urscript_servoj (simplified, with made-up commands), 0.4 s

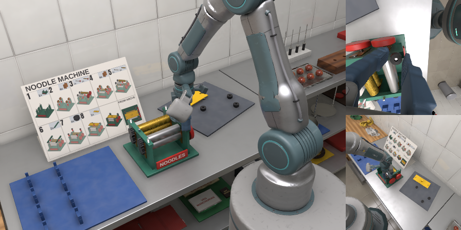R joints 4 19 125 5 40 -61, 438 -13 144, -6 6 -100, -80 59 8, 34. Torso joints 233. Base. Camera -326 705 928, 62 -54 -57, -68 -73 -5
servoj([0.0631, 0.3240, 2.1829, 0.0804, 0.6965, -1.0590])
rq_move(158)
set_torso([0.233])
set_base([0.000, 0.000, 0.0000])

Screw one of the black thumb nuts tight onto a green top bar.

servoj([0.0486, 0.3255, 2.1803, -0.0395, 0.7078, -1.8460])
set_base([0.000, 0.000, 0.0004])
